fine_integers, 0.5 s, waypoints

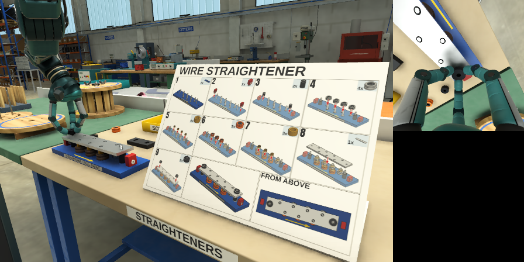R 69 451 76, -1 0 -100, -76 66 1, 22, tips 0 -19 152, 17 10 152, -17 10 152. Base. Camera 79 -476 295, 40 87 -28, 90 -43 -5
6881,45093,7618,12980,-28444,-44,2248,0,-1943,15159,1724,995,15227,-1670,964,15200,0,0,0

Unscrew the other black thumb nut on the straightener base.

6846,45039,7703,26456,-16772,-89,764,0,249,14024,-1165,-640,13234,1054,-592,13320,17,0,6
